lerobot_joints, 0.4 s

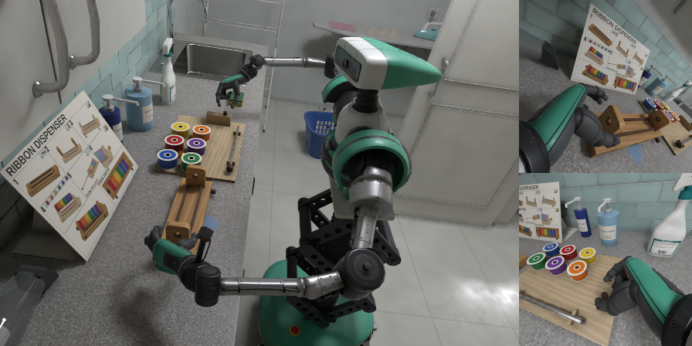R joints 62 94 -59 103 128 -44 6, 488 -348 1014, -1 65 -76, 100 1 0, 22, tips 15 21 125, 15 73 125, 7 43 74, -10 40 66, -21 39 59. L joints 19 70 -7 78 139 -61 -2, 522 387 1012, 1 -93 -38, -100 -1 -1, 74, tips 15 -2 124, 24 -92 125, 6 -92 125, -10 -40 66, -21 -39 60. Torso joints 250. Base. Camera 366 1059 1725, -3 -81 -59, -99 -5 13
{"right_j1.pos": 61.8, "right_j2.pos": 93.8, "right_j3.pos": -59.0, "right_j4.pos": 103.3, "right_j5.pos": 127.6, "right_j6.pos": -43.7, "right_j7.pos": 6.3, "right_grip.pos": 23, "right_thumb_x.pos": 14.9, "right_thumb_y.pos": 20.6, "right_thumb_z.pos": 124.7, "right_index_x.pos": 15.0, "right_index_y.pos": 72.8, "right_index_z.pos": 125.3, "right_middle_x.pos": 6.6, "right_middle_y.pos": 43.3, "right_middle_z.pos": 74.1, "right_ring_x.pos": -9.7, "right_ring_y.pos": 40.3, "right_ring_z.pos": 65.9, "right_little_x.pos": -21.3, "right_little_y.pos": 38.9, "right_little_z.pos": 59.3, "left_j1.pos": 19.2, "left_j2.pos": 70.0, "left_j3.pos": -7.3, "left_j4.pos": 77.9, "left_j5.pos": 138.9, "left_j6.pos": -61.0, "left_j7.pos": -2.4, "left_grip.pos": 77, "left_thumb_x.pos": 15.1, "left_thumb_y.pos": -2.2, "left_thumb_z.pos": 124.5, "left_index_x.pos": 23.9, "left_index_y.pos": -91.6, "left_index_z.pos": 125.4, "left_middle_x.pos": 6.2, "left_middle_y.pos": -91.5, "left_middle_z.pos": 125.3, "left_ring_x.pos": -9.6, "left_ring_y.pos": -40.1, "left_ring_z.pos": 66.3, "left_little_x.pos": -21.0, "left_little_y.pos": -38.8, "left_little_z.pos": 59.7, "t1.pos": 249.9, "forward.pos": 0.0, "left.pos": 0.0, "turn_left.pos": 0.0}

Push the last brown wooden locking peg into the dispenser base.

{"right_j1.pos": 61.2, "right_j2.pos": 93.5, "right_j3.pos": -59.6, "right_j4.pos": 103.2, "right_j5.pos": 127.7, "right_j6.pos": -42.8, "right_j7.pos": 5.5, "right_grip.pos": 23, "right_thumb_x.pos": 14.5, "right_thumb_y.pos": 19.9, "right_thumb_z.pos": 124.7, "right_index_x.pos": 14.9, "right_index_y.pos": 72.8, "right_index_z.pos": 125.3, "right_middle_x.pos": 6.6, "right_middle_y.pos": 43.4, "right_middle_z.pos": 74.3, "right_ring_x.pos": -9.8, "right_ring_y.pos": 40.4, "right_ring_z.pos": 65.6, "right_little_x.pos": -21.0, "right_little_y.pos": 38.9, "right_little_z.pos": 59.2, "left_j1.pos": 19.0, "left_j2.pos": 69.6, "left_j3.pos": -7.5, "left_j4.pos": 78.4, "left_j5.pos": 138.6, "left_j6.pos": -60.4, "left_j7.pos": -2.4, "left_grip.pos": 77, "left_thumb_x.pos": 15.1, "left_thumb_y.pos": -2.5, "left_thumb_z.pos": 124.5, "left_index_x.pos": 23.9, "left_index_y.pos": -91.4, "left_index_z.pos": 125.4, "left_middle_x.pos": 6.3, "left_middle_y.pos": -91.9, "left_middle_z.pos": 125.2, "left_ring_x.pos": -9.6, "left_ring_y.pos": -40.1, "left_ring_z.pos": 66.4, "left_little_x.pos": -20.8, "left_little_y.pos": -38.7, "left_little_z.pos": 59.8, "t1.pos": 249.9, "forward.pos": 0.1, "left.pos": 0.1, "turn_left.pos": 0.0}
